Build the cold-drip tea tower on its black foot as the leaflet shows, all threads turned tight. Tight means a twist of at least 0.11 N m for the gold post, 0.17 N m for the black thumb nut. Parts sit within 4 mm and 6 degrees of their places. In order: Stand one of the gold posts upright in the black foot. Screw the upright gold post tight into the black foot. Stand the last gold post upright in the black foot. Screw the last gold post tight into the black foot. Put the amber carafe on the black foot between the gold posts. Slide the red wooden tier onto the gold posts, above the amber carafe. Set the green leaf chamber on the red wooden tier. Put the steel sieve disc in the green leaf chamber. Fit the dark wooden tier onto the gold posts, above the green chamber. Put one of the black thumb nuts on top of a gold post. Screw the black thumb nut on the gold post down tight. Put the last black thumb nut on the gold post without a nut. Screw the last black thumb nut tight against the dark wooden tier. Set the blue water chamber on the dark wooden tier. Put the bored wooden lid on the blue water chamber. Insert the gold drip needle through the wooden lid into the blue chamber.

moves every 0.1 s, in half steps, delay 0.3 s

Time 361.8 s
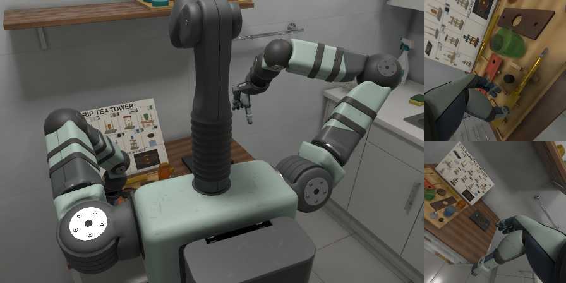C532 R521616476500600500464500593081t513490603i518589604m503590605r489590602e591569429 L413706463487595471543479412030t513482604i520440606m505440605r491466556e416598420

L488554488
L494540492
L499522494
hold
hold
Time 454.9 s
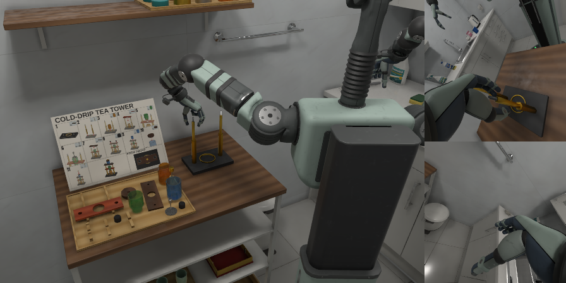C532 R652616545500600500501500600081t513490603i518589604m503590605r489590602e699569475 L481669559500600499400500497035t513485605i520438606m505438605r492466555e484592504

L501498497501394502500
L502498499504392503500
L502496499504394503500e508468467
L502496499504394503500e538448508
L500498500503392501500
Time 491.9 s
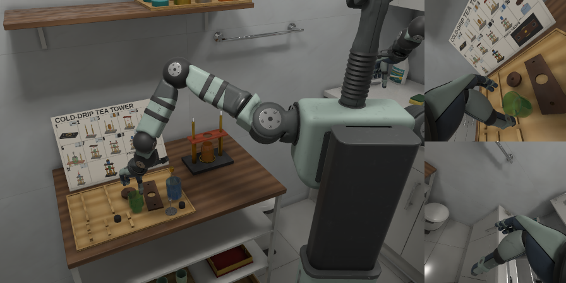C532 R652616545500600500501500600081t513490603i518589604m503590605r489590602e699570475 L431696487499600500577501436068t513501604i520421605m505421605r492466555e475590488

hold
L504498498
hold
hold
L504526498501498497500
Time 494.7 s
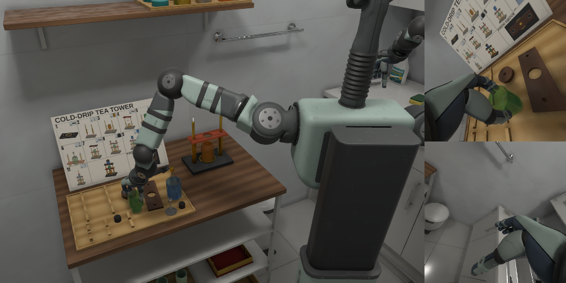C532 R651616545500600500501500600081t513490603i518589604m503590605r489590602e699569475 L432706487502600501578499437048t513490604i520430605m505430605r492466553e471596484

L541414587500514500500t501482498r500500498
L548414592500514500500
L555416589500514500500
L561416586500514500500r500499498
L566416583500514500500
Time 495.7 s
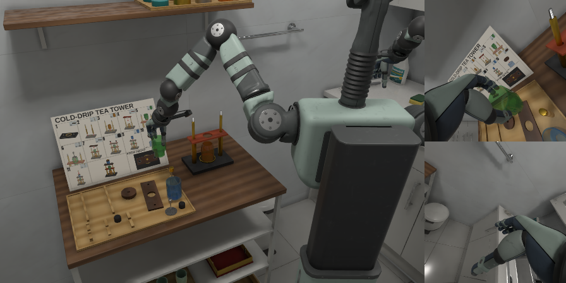C532 R652616545500600500501500600081t513490603i518589604m503590605r489590602e699569475 L455663524501600500563499422048t513491605i520430605m505431605r492465548e515563505

L598446572502514499500
L602466574500514500500
L599490578500514500500
L584526583500516500500
L562558585502516499500
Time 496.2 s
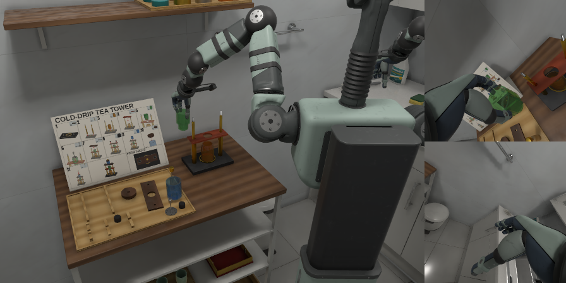C532 R652616544500600500501500600081t513490603i518589604m503590605r489590602e699569475 L478647543501600500553500415048t513491605i520430605m505431605r492464547e542558504

L534582573501512497500
L513588554499510498500
L503572528500506500500e487552546
L499550507
L500522496
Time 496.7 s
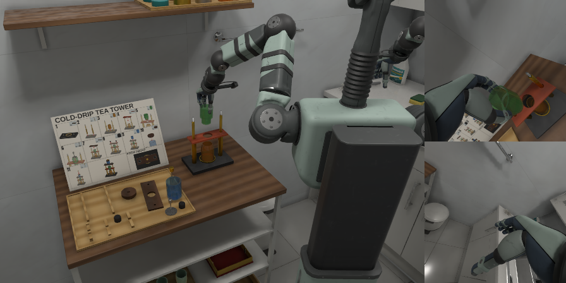C532 R652616545500600500501500600081t513490603i518589604m503590605r489590602e699569475 L494658564500600500542499409048t513491605i520430605m505431605r492464547e548569515

L500506496
hold
hold
hold
hold
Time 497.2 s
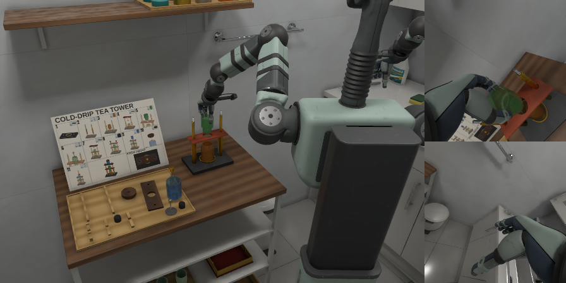C532 R652616544500600500501500600081t513490603i518589604m503590605r489590602e699569475 L494667566500600500541500409048t513491605i520430605m505431605r492464547e547573519

hold
L496498497
hold
hold
hold
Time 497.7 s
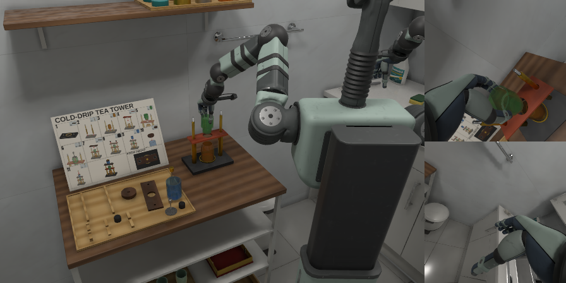C532 R652616545500600500501500600081t513490603i518589604m503590605r489590602e699569475 L494667566500600500541500409048t513491605i520430605m505431605r492464547e547574519

L501508497501500497500
L503516496502500495500
L501516497
L499514498501500497500
L499516498
L501520497
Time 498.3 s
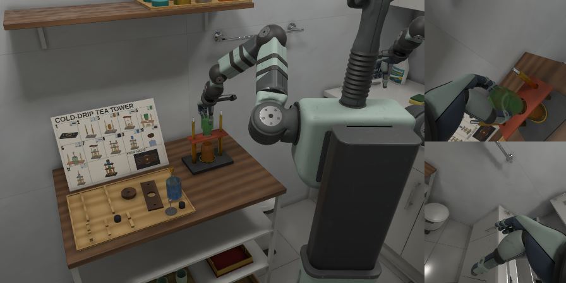C532 R652616545500600500501500600081t513490603i518589604m503590605r489590602e699569475 L494669566502600500541499409048t513491605i520430605m505431605r492464547e546574520

L501522497
L499522498
L499522498
L499520498
L499512498
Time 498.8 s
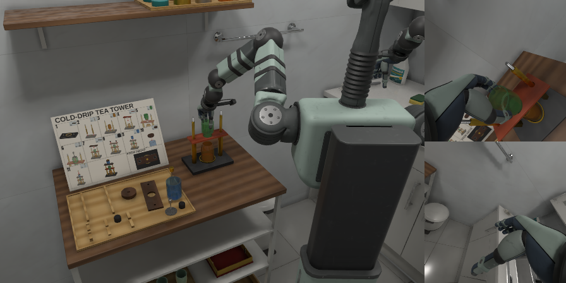C532 R652616545500600500501500600081t513490603i518589604m503590605r489590602e699569475 L495674566503600500541499409048t513491605i520430605m505431605r492464547e544577522

L499504498
hold
hold
Lt500486498i499507499m500507499
Lt500495500i500502500m500502500
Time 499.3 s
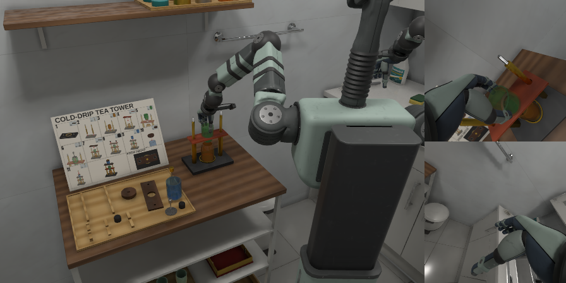C532 R652616544500600500501500600081t513490603i518589604m503590605r489590602e699569475 L494678566503600501541499409048t513491605i520430605m505431605r492464547e543580524

Lt500501500i500499500m500499500
hold
Li500499500m500499500
Lt500501500i500499500m500499500
Lt500503500i500497500m500497500
Lt500507500i500494500m500494500r500501502
Lt500508500i500493500m500493500r500502505
Lt500505500r500502505
Lr500501505
Lr500500504
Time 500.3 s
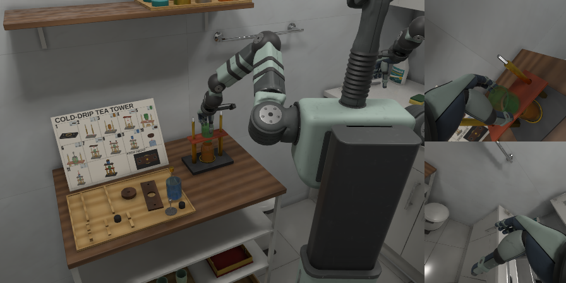C532 R652616545500600500501500600081t513490603i518589604m503590605r489590602e699569475 L494678566503600500541499409060t513497605i520424605m505425605r492465548e543580524

L499498498
hold
L499496498
hold
L499492498
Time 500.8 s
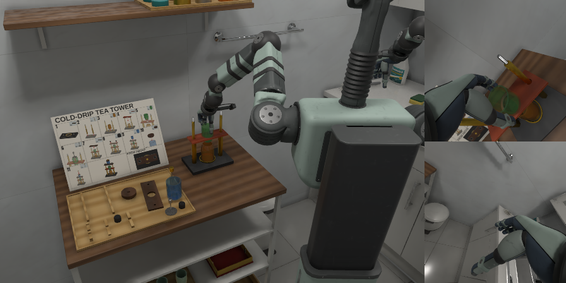C532 R652616545500600500501500600081t513490603i518589604m503590605r489590602e699569475 L494678566503600500541499409067t513501605i520421605m505421605r492466555e543580524

L499472498
L498452496
L498460496
L498482496
hold
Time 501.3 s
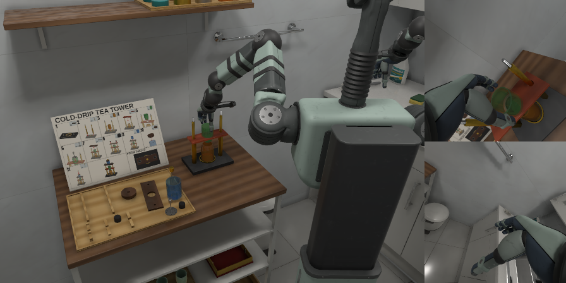C532 R652616545500600500501500600081t513490603i518589604m503590605r489590602e699569475 L494675566503600501541499409067t513501605i520421605m505421605r492466555e543578523

hold
hold
hold
L493478490t500497500i500504500m500504500
L481454480t500493500i500508500m500507500
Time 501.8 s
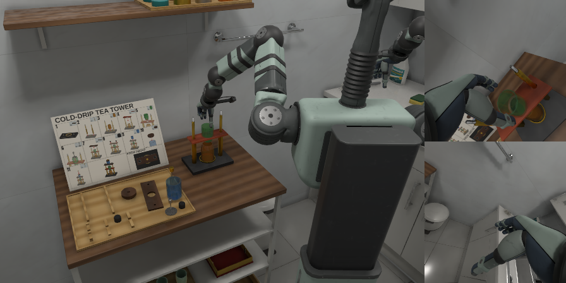C532 R652616545500600500501500600081t513490603i518589604m503590605r489590602e699569475 L494671566503600500541499409067t513501605i520421605m505421605r492466555e544575521

L454432465t500490500i500510500m500510500
L427428447t500489500i500511500m500511500e456458466
L407448430500500500500t500489500i500511500m500511500
L401484422t500489500i500507500m500510500
L404520414498498501500i500505500m500505500
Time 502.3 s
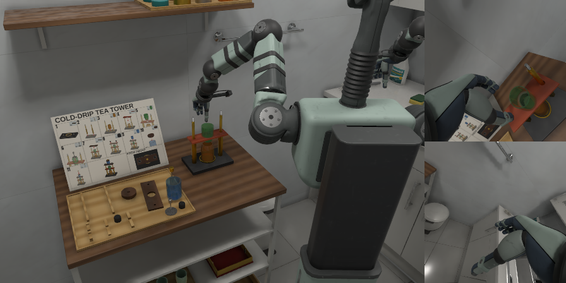C532 R652616545500600500501500600081t513490603i518589604m503590605r489590602e699570475 L486659560503600501541499409047t513491605i520432605m505431605r492466555e539567515

L415546410498496501500t500497500i500504500m500503500
L433562406501488502500i500501500
L447570399501478502500t500494498i500503499m500504499r500500499
L464574393499474503500t500499500i500501500m500501500r500500501
L477570391499474503500t500494499i500503500m500503499r500500499e433540495
